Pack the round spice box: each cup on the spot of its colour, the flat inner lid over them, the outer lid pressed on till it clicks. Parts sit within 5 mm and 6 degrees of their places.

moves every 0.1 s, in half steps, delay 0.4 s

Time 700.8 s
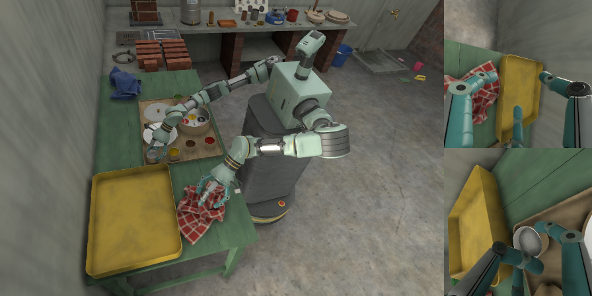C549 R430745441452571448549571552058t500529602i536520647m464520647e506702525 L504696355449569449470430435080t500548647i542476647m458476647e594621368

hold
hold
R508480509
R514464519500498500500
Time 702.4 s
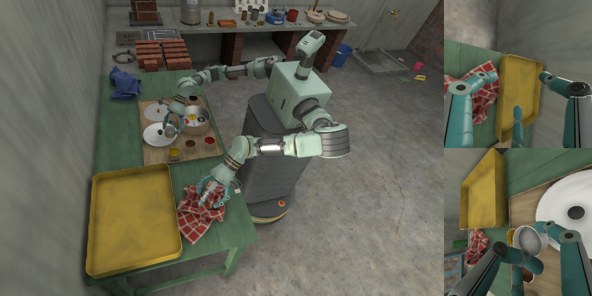C549 R452726473470571436530571564056t500529602i535519647m466519647e504699567 L504696355449569449470430435080t500548647i542476647m458476647e594621368

R570488603500470500500
R568492600499470499500
R558498587499476499500
R544506568500484500500
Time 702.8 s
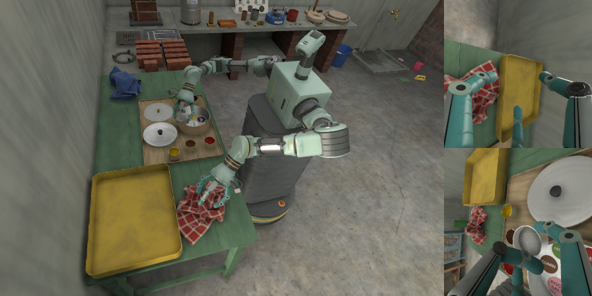C549 R466722492482571431517571569056t500529602i535519647m466519647e511696588 L504696355449569449470430435080t500548647i542476647m458476647e594621368

R529510541
R516512521
hold
R504502502
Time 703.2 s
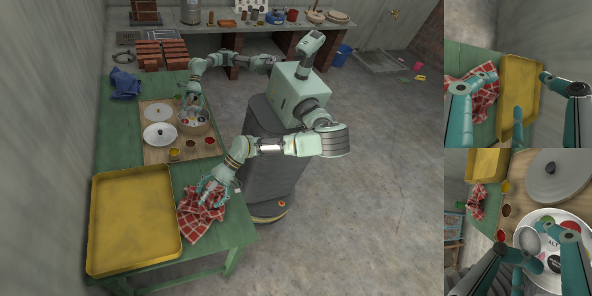C549 R478721510494570429505571570056t500529602i535519647m466519647e522692605 L504696355449569449470430435080t500548647i542476647m458476647e594621368

hold
hold
hold
hold
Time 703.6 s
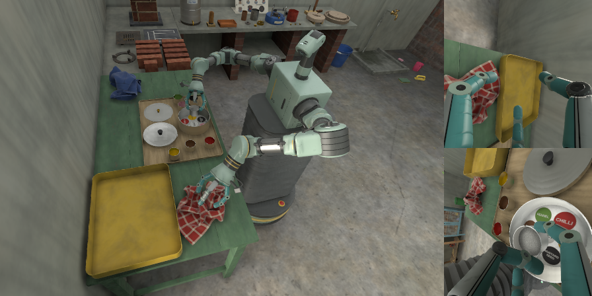C549 R481723513496571429504571570056t500529602i535519647m466519647e526692610 L504696355449569449470430435080t500548647i542476647m458476647e594621368

hold
R499498499
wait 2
R503496500
hold
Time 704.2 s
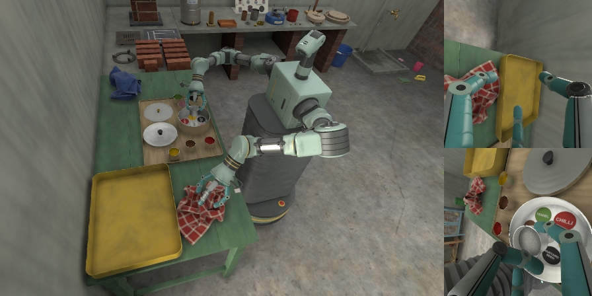C549 R481724514496571429504571571056t500529602i535519647m466519647e526692610 L504696355449569449470430435080t500548647i542476647m458476647e594621368

hold
R503520500
R503544500
R503566500500500497500
R503570500
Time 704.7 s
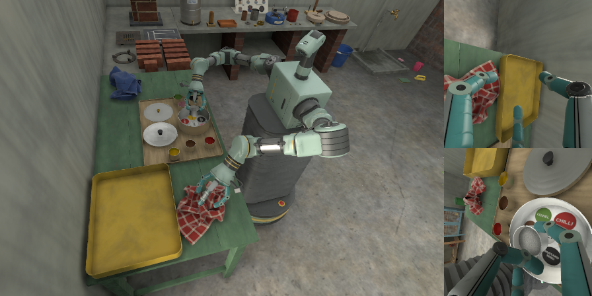C549 R480724513496571429504571571056t500529602i535519647m466519647e526692610 L504696355449569449470430435080t500548647i542476647m458476647e594621368

R503566500500500500500
R503556500
R503540500
R503524500
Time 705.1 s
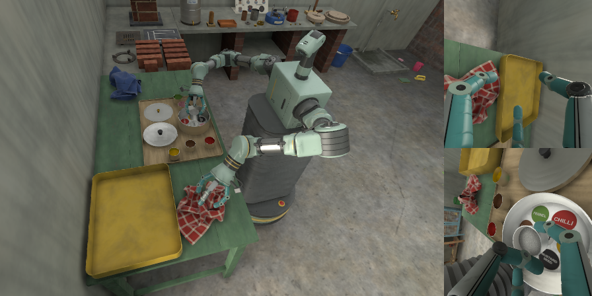C549 R480733513497571429505571571056t500529602i535519647m466519647e527695609 L504696355449569449470430435080t500548647i542476647m458476647e594621368

R503510500
hold
R501498501
hold
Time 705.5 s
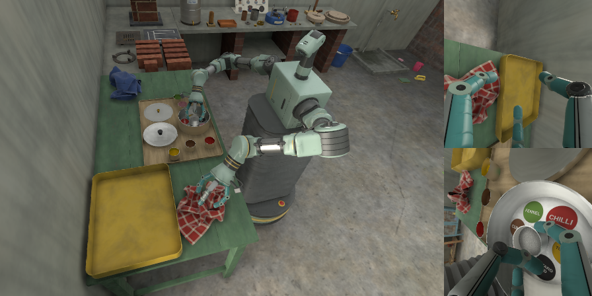C549 R481743513496571429504571570056t500529602i535519647m466519647e528700609 L504696355449569449470430435080t500548647i542476647m458476647e594621368

hold
Ri510506500m488507500
Ri516509499m484509499
Ri517510499m483510499
Ri505503499m494504499
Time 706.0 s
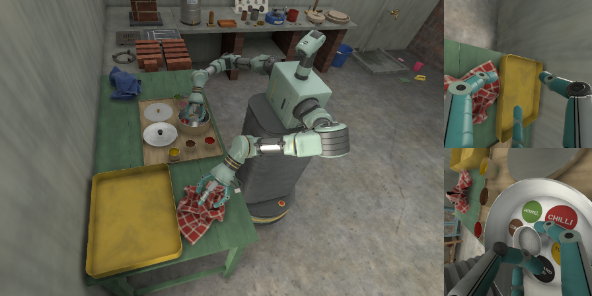C549 R481744513496571429504571571056t500529602i535519647m466519647e529700608 L504696355449569449470430435080t500548647i542476647m458476647e594621368

Ri496499500m503499500
Ri493497500m507496500
Rm506497501
Ri497498500
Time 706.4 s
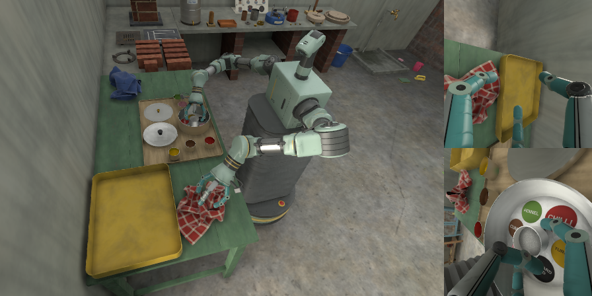C549 R480744513496571429504571571072t500529602i545525647m455525647e529700608 L504696355449569449470430435080t500548647i542476647m458476647e594621368

Ri498499500
hold
hold
R503482500
